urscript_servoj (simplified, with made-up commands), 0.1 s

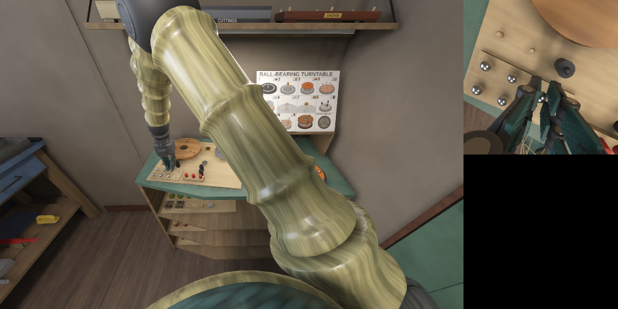R joints 134 -14 6 91 8 -41 32, 801 -40 59, 1 1 -100, -42 -91 -1, 11. Torso joints 634. Camera 127 -39 614, 69 -36 -63, -46 -89 0
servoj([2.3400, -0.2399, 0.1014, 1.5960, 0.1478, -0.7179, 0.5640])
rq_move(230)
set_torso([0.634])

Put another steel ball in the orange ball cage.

servoj([2.3857, -0.2148, 0.0982, 1.6328, 0.1409, -0.7323, 0.5463])
rq_move(255)
